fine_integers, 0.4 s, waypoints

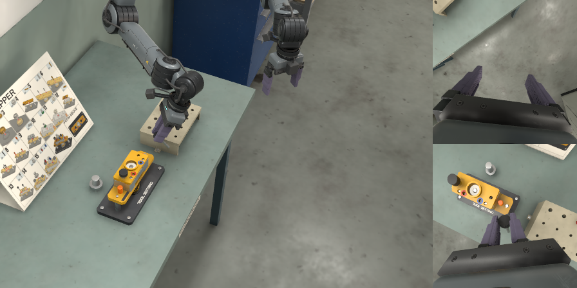R 424 -352 168, -10 -41 -91, -97 25 -1, 24. L 490 29 293, 0 0 -100, 0 100 0, 94. Base. Camera 1588 -898 1461, -58 38 -72, 47 88 8
42371,-35225,16789,16947,-22021,3774,2444,49006,2881,29289,-4,31411,1,9400,0,0,0

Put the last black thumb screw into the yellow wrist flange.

42651,-38286,19090,21452,-15893,7126,29,48993,2861,29308,-4,31413,5,9400,33,-53,0
